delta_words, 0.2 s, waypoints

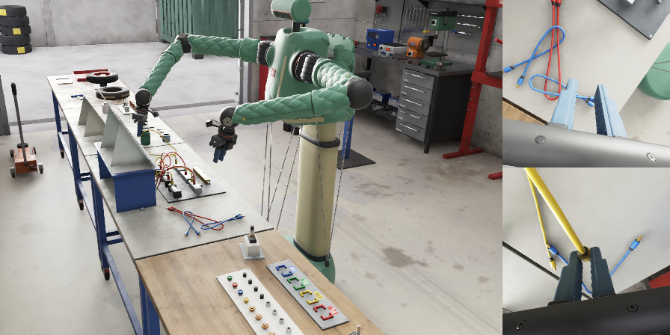R -595 887 2605, -16 99 1, -7 0 -100, 11. L -121 771 1954, -24 94 23, 68 0 73, 21. Base. Camera 1866, 1 38 92, 100 -2 0

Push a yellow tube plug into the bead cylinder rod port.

R right 27 up 20 near 16 tipnear 2 cw 9 tipright 12 close 11 L right 0 B500500500
